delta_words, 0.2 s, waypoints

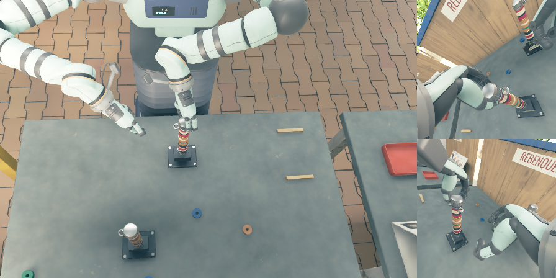R -110 869 457, 39 88 26, 56 0 -83, 28, tips 13 11 90, 13 67 92, 5 37 63. L 17 877 471, 0 100 0, -50 0 87, 31, tips 12 -17 104, 20 -61 105, 5 -61 105. Base. Camera 1142, 9 90 43, 100 -10 0

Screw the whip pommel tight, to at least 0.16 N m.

R right 0 tipaway 0 open 1t500500500i500500500m500500500 L right 0 cw 11 close 15t501487498i499506499m500506499 B500500500
